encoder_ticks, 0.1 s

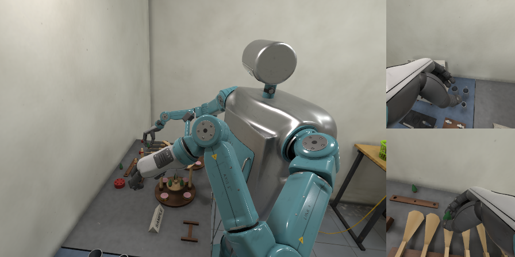R joints -12 56 14 73 76 -45 19, 384 -586 93, 15 44 -88, 77 -61 -18, 14, tips 16 32 125, 21 61 125, 4 59 126. L joints 61 35 -33 128 50 -104 83, 460 131 428, 11 -46 -88, -97 -24 0, 31, tips 15 -23 125, 22 -69 125, 4 -70 125. Torso joints 415. Base. Camera 500 549 784, -31 -84 -44, -95 31 7
1914,2687,2205,2884,2911,1534,2270,14,16,32,125,21,61,125,4,59,126,2746,2446,1667,3508,2611,860,2990,31,15,-23,125,22,-69,125,4,-70,125,415,0,0,2048

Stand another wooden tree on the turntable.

1732,2677,2351,2976,2989,1519,2171,0,16,36,123,21,59,124,4,57,125,2747,2446,1667,3508,2611,859,2990,32,15,-23,125,22,-70,125,4,-70,125,415,0,0,2048
